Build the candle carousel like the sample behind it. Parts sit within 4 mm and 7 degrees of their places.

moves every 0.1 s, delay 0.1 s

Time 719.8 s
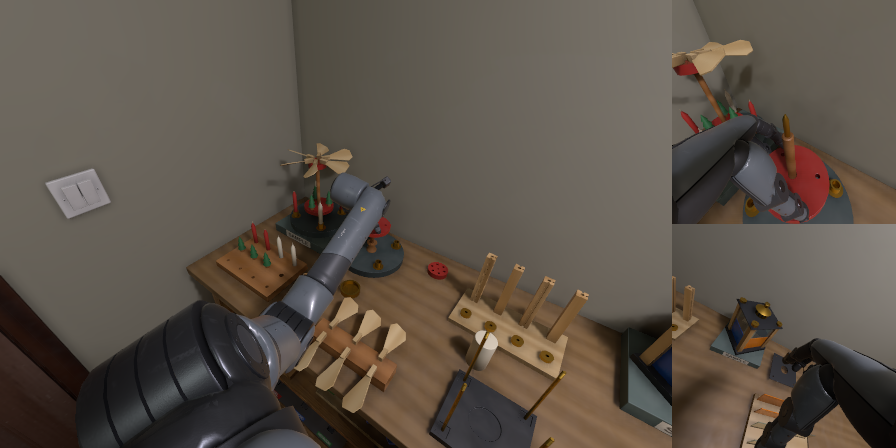C536 R639580249500600500582500558096t517487622i529606623m506607625r482607621e598540148 L526635433546588508530493405051t516502624i527413625m506455564r486458557e478613324 E554536

L500529500
L500522500
L500515499
L500507499
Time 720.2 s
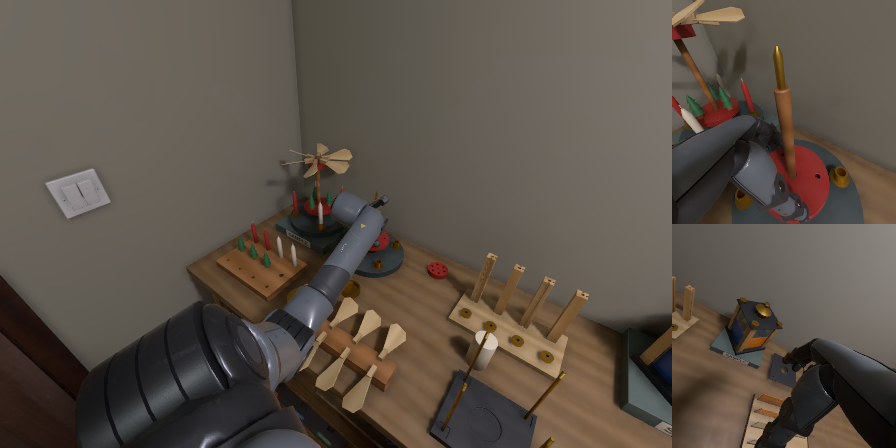C536 R639580249500600500582500558096t517487622i529606623m506607625r482607621e598540148 L526645433546588508530494405051t516502624i527413625m506455564r486458557e478615322 E554536

hold
hold
L500500501499499500500
Lt501493501i500504500m500501502r500500502
Lt501500500i501495500m500500506r500502506
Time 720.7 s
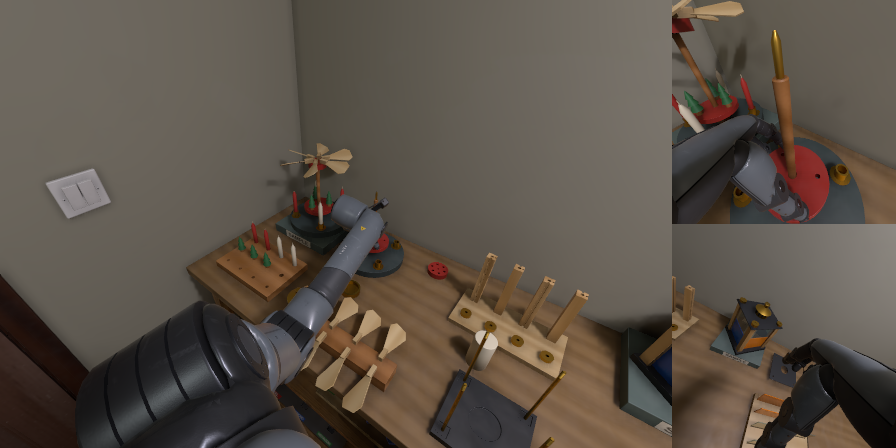C536 R639580249500600500582500558096t517487622i529606623m506607625r482607621e598540148 L526646433546588508530493405051t516502624i527413625m506455564r486458557e479614322 E554536

L499499500t501504499i501490500m500501510r500502507
L500492500t501505499i501489500m500500509r500501505
L500486500r500500505
L500489500501501500500
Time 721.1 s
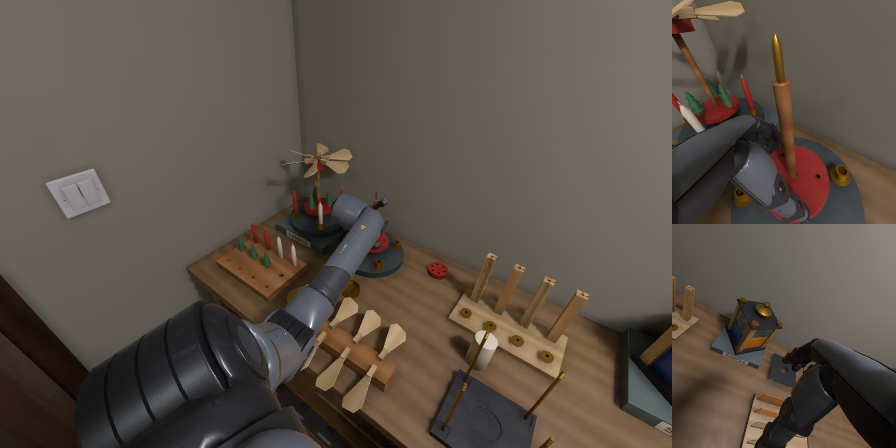C536 R639580249500600500582500558096t517487622i529606623m506607625r482607621e598540148 L526644433546588508530493405059t517505624i528402625m506456574r487459563e479614322 E554536

Lt500501500m500500501
L500500499
hold
L499500500t500497500i500502500
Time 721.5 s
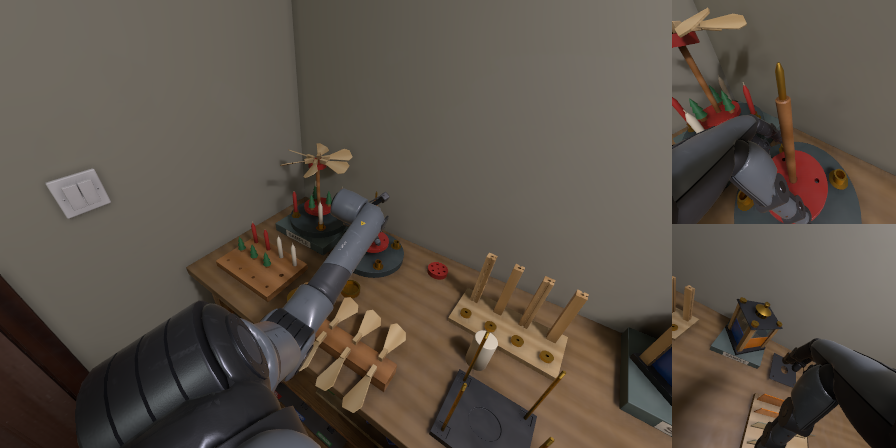C536 R639580249500600500582500558096t517487622i529606623m506607625r482607621e598540148 L526642433546588508530494405062t517506624i528401625m506456575r487459566e478614322 E554536

L492496501t500491500i500507500e492499502
L482492501500499501500t500488500i499510500
L470488500t500489500i499510500
L461485499499499502500t500489500i499510500
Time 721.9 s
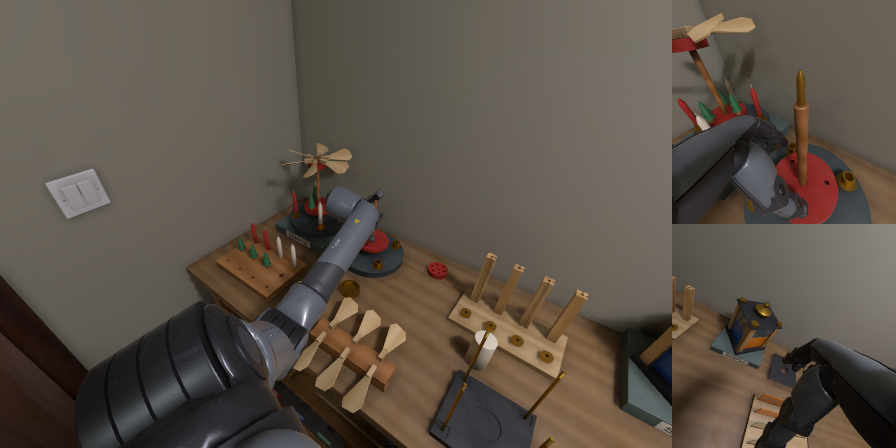C536 R639580249500600500582500558096t517487622i529606623m506607625r482607621e598540148 L519639433545589509531494405045t517495624i527411625m506456575r487459566e473614322 E554536

L455485496498498503500t500489500i499510500
L452486494498497504500t499490500i499510500
L452488492499497504500t500491500i499510500
L452489490499497504500t500493500i499512500
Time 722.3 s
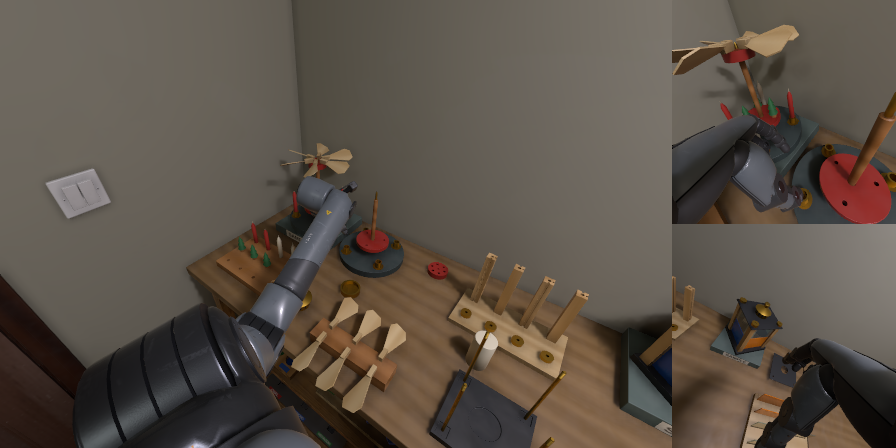C536 R639580249500600500582500558096t517487622i529606623m506607625r482607621e598540148 L498633431540591509535494406028t517483624i526423626m506456575r487459566e463615320 E554536

L452491489499497504500t500493500i499507500
L452492488499497504500t500502499i500504499
L452494487498497504500t500496499i499508498m500500499r500500499
L452495488498497504500t500498500i500502500m500501500r500501500
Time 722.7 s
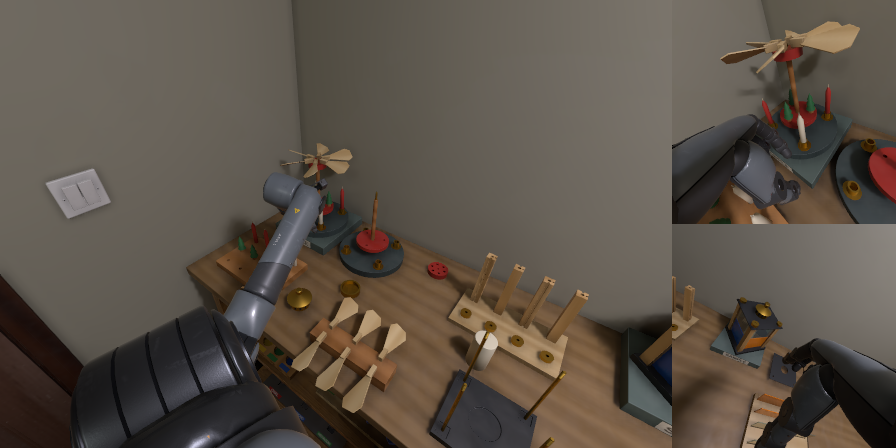C536 R639580249500600500582500558096t517487622i529606623m506607625r482607621e598540148 L479629426535593509539494408020t517480624i526431625m506456575r487459566e456616317 E554536

L452498489499497504500t500496500m500501500
L451502490499497504500t500499500i500499500m500500501r500500501e477498488
L452507491498497504500t500498500i500499500e478498489
L452512494498497503500e482498490
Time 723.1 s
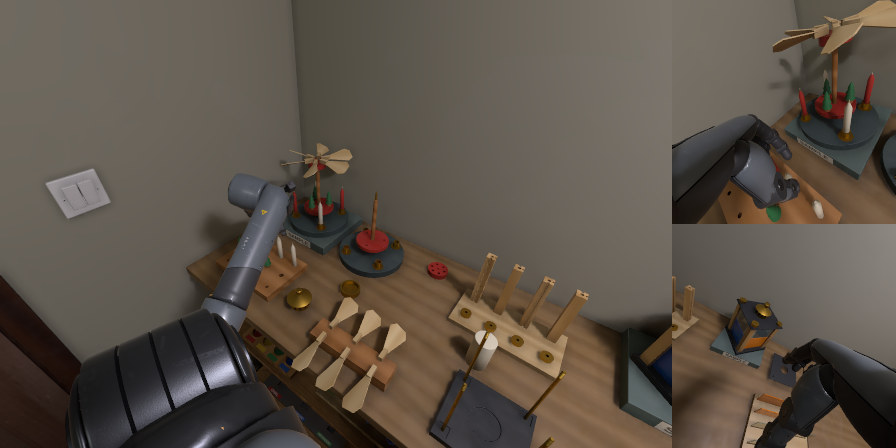C536 R639580249500600500582500558096t517487622i529606623m506607625r482607621e598540148 L455630421529595509544495410015t517476623i525433625m506456575r487460567e444615311 E554536

L455517497499497503500
L461520499499498503500
L471519500m500500499
L481514501500499501500
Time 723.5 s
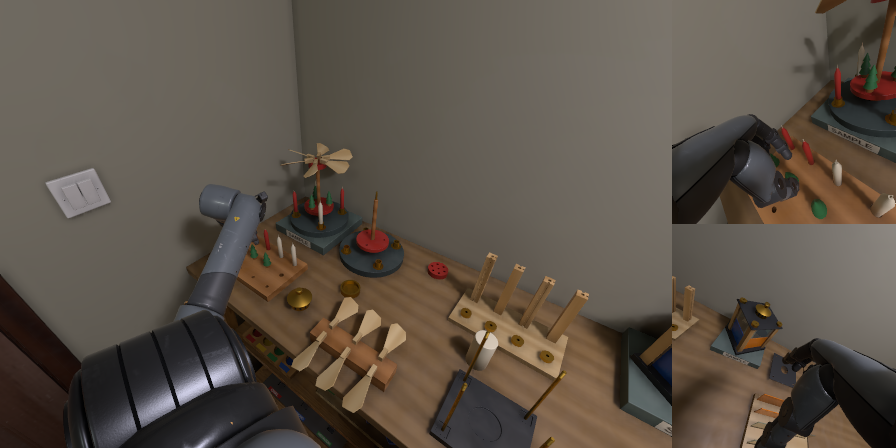C536 R639580249500600500582499558096t517487622i529606623m506607625r482607621e598540148 L438638420525596508547495412014t517475623i525433625m506456575r487460567e439615308 E554536

L490508501
hold
hold
hold
hold
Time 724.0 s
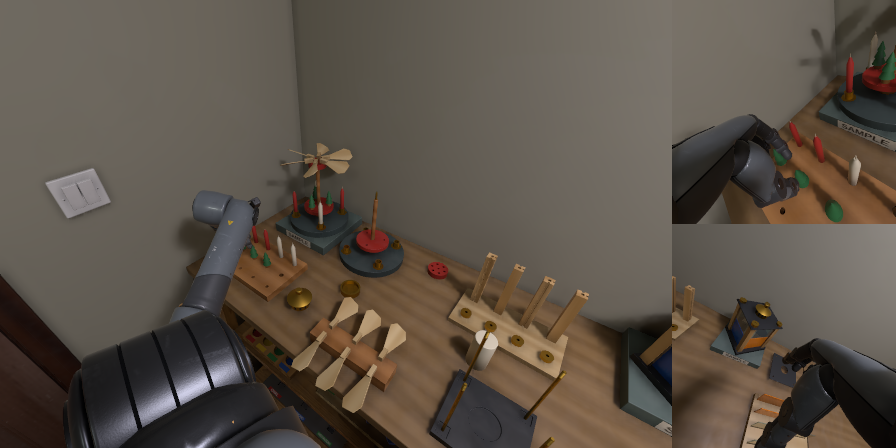C536 R639580249500600500582500558096t517487622i529606623m506607625r482607621e598540148 L435640420525597508547495412014t517475624i525433625m506456575r487460567e439615307 E554536

L503508502
L506516503499500501500
L505520502
L502518501
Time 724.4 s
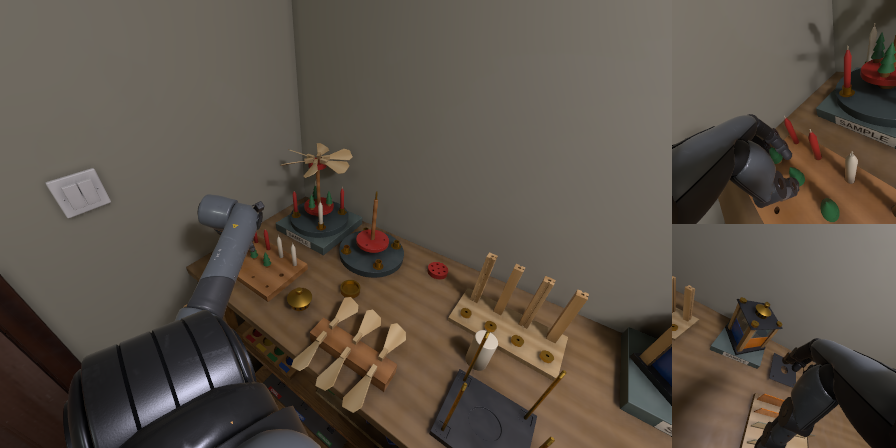C536 R639580249500600500582500558096t517487622i529606623m506607625r482607621e598540148 L437645421524597507547495412014t517475624i525433625m506456575r487460567e440615308 E554536

L500511500
L500504499
L500500499
hold
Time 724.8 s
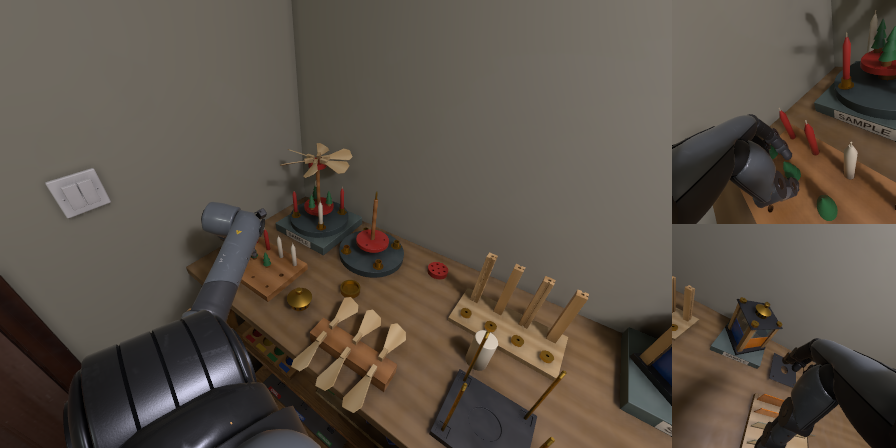C536 R639580249500600500582500558096t517487622i529606623m506607625r482607621e598540148 L437648421524597507547495412014t517475624i525433625m506456575r487460567e441616307 E554536

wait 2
Lt500495500i500505500
hold
Li500505500
Lt500496500i500506500
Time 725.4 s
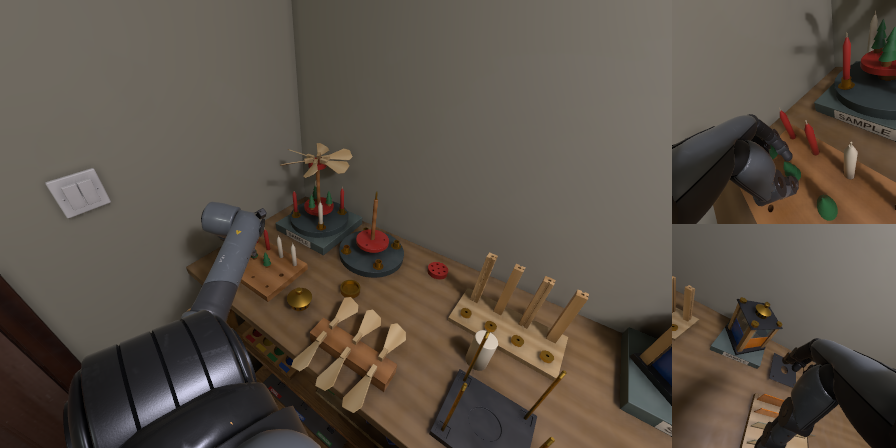C536 R639580249500600500582500558096t517487622i529606623m506607625r482607621e598540148 L437648421524597507547495412008t517471624i525437625m506456575r487460567e441616307 E554536

Lt500496500i500505500
Lt500496500i500506500
Lt500496500i500506500
L500500500t500499500i500502499
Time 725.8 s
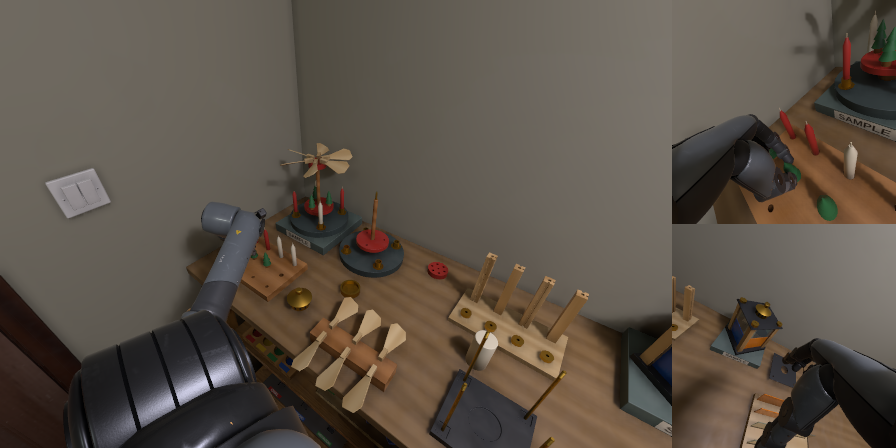C536 R639580249500600500582500558096t517487622i529606623m506607625r482607621e598540148 L437648421524597507547495412002t517468624i524442626m506456575r487460567e441616307 E554536

Lt500496498i499505497m500500499r500500498
Lt501493498i500507497m500500497r500500497
L500496500
L500488499m500500497r500500497
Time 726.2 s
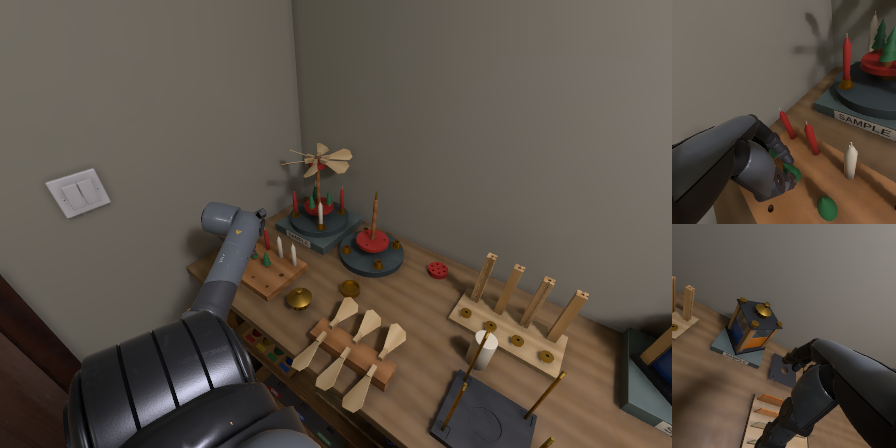C536 R639580249500600500582500558096t517487622i529606623m506607625r482607621e598540148 L437648421524597507547495412001t516467623i524443625m506456573r487460565e441616307 E554536

L502478496500501500500m500500497r500500497
L506469492500502500500m500500497
L509461488500504500500m500500497r500500497
L511455485500508500500
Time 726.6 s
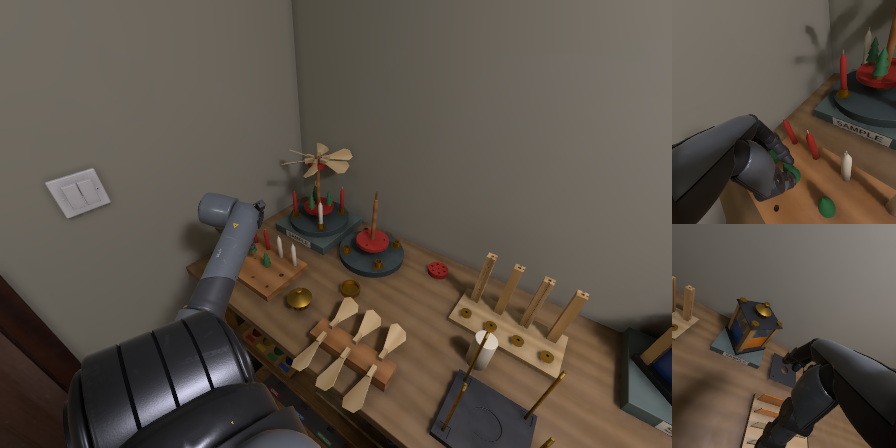C536 R639580249500600500582500558096t517487622i529606623m506607625r482607621e598540148 L439637419524597507545495411000t516467623i524443625m506456569r487460562e439615307 E554536

L514454485500511500500m500500497r500499497
L520457488500512500500e490491506
L529466492499513500500
L540479498499513500500
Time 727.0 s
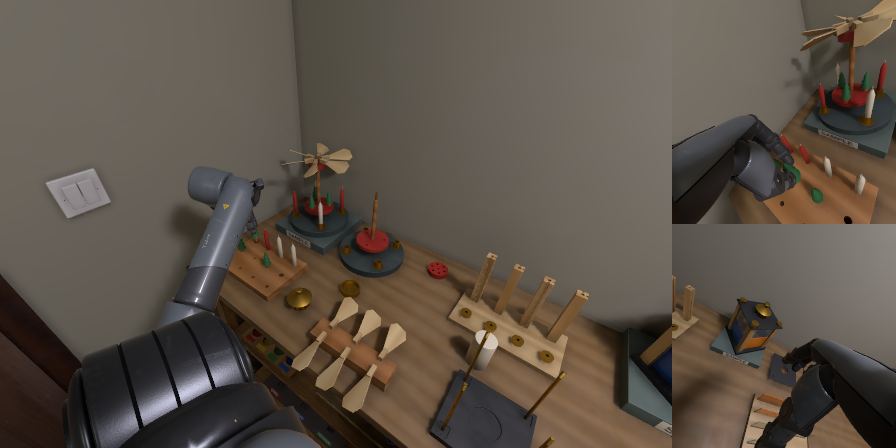C536 R639580249500600500582500558096t517487622i529606623m506607625r482607621e598540148 L445620414525597505533496406000t516467623i524443625m506456566r487459559e436613308 E554536

L548492504500513499500
L551503508500514499500
L550512511500514500500
L549516513500513500500
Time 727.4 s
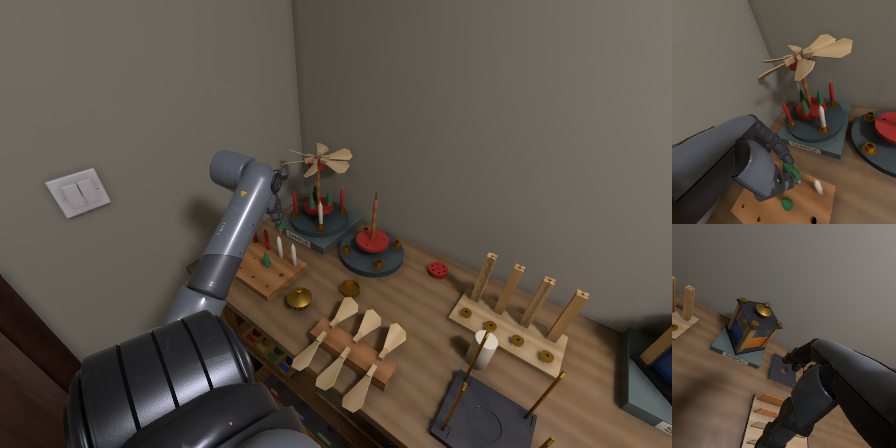C536 R639580249500600500582500558096t517487622i529606623m506607625r482607621e598540148 L467616415525597498511495401000t516467623i524443625m506456566r487459558e440611315 E554536

L548518514500513499500
L548518515501513499500
L548517517501513499500
L547515520500514499500
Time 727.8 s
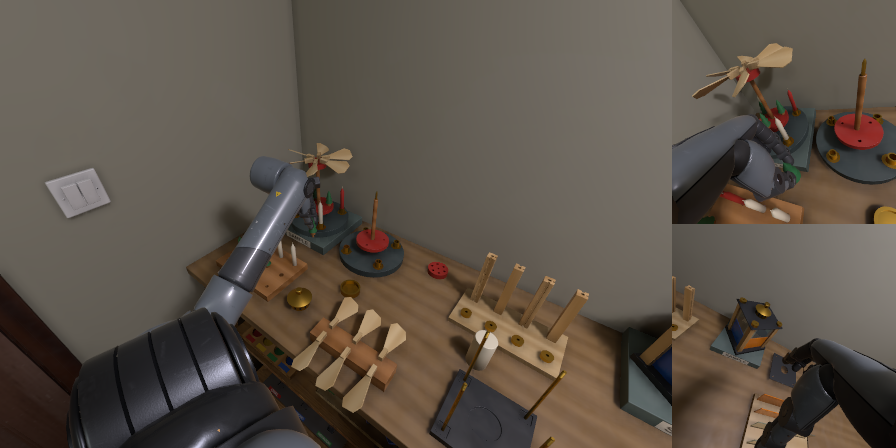C536 R639580249500600500582499558096t517487622i529606623m506607625r482607621e598540148 L486623420525597494493495400000t516467623i524443625m506456566r487459558e447610320 E554536

L547514522501514500500
L546513524501513500500
L545511525501511499500
L543509526501509499500
